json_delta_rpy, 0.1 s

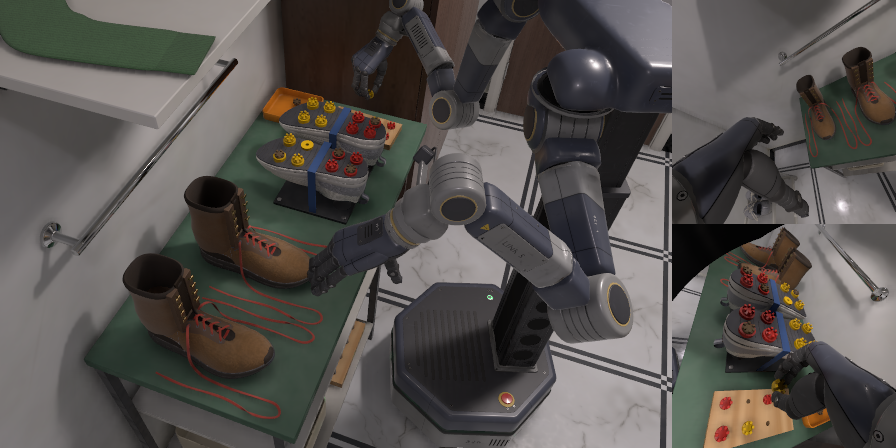R 368 -337 168, 0 0 -100, 78 62 0, 16, tips 15 30 124, 24 61 125, 6 62 126, -10 41 57, -22 41 52. L 403 441 410, 0 0 -100, -100 0 0, 96, tips 15 12 123, 21 -106 124, 4 -106 125, -13 -107 122, -28 -104 102. Base. Camera 426 972 1144, 1 -65 -76, -100 -3 1

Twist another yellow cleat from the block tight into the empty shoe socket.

{"right": {"position": {"x": 2.9, "y": 3.4, "z": 7.9}, "rotation": {"roll": -0.1, "pitch": 0.0, "yaw": 0.5}, "grip": 0.01}}
